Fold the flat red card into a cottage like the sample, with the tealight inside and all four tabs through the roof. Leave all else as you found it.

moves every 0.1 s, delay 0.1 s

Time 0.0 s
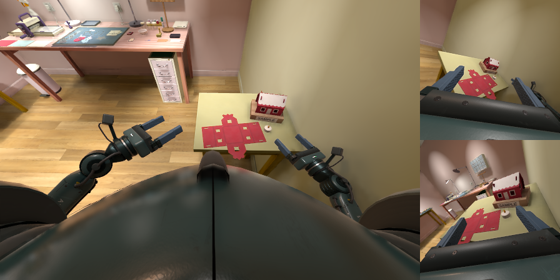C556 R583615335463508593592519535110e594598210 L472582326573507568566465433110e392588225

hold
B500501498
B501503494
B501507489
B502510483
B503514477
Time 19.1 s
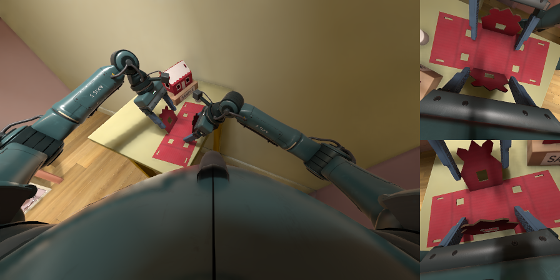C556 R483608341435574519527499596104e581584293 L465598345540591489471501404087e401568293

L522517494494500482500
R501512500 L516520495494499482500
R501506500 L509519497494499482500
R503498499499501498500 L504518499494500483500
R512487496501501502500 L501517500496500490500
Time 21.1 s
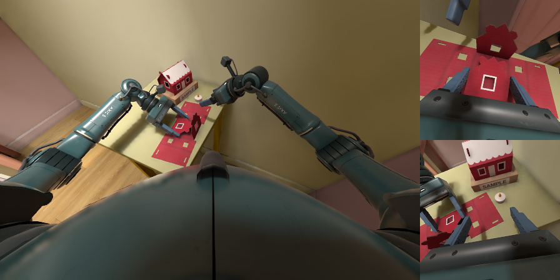C556 R500591371437564544558500582086e586578296 L476607342575562477471501404087e405580286

R495500518500506499500
R496500513500504499497
R497501507500502500500
R499501504500501500497
hold
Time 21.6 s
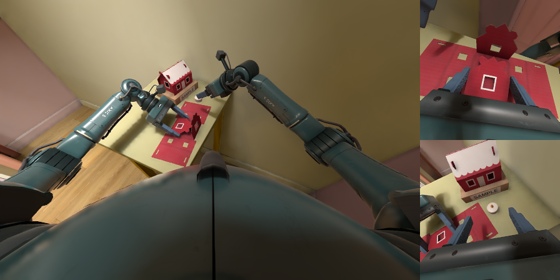C556 R498591379442564550565500576080e580576300 L476607342575562477471501404087e405580286

R500501501500500500497
hold
R500501501500500500497
hold
R500501501500500500497
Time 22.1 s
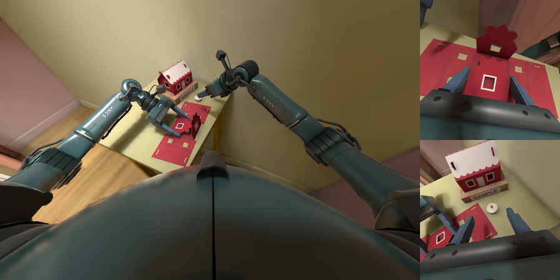C556 R498591379442564550565500576071e580576300 L476607342575562477471501404087e405580286

hold
R500502501499500500497
hold
R498504504500500500497 L500509500500500502497
R494510507 L499502500
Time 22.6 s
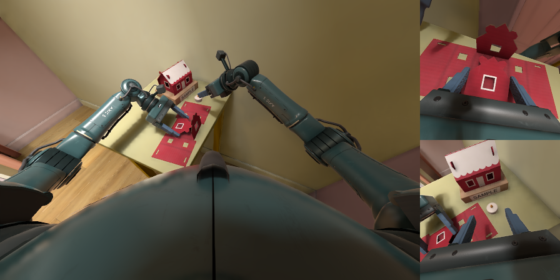C556 R498591379442564550565500576065e580576300 L476607342575562477471501404087e405580286

R489517511500500500497 L498495501500501501518
R485523515 L495488502
R484524516500500500497 L493484503
R485524514 L490485503
R488520511500500500497 L488487504
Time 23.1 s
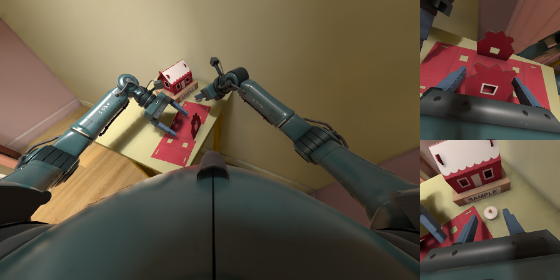C556 R492600385442564550565500576056e572576301 L475603342574563477470500405105e404578287

R491515508 L486490504
R495509505500500500497 L485491505
L483490505
R500501500500500500497 L480489506
R500500500 L476488507
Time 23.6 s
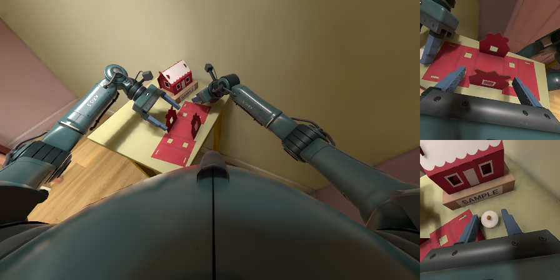C556 R488607389442564549565501576050e565576302 L467597345574563477470500405105e401574287

R500501500500500500497 L479489504500496501497
R500500500 L488491496499488501500
R500500500500501500497 L495494490499483501497
L496495489499481502497
R500500500500500500497 L497495489499481502500
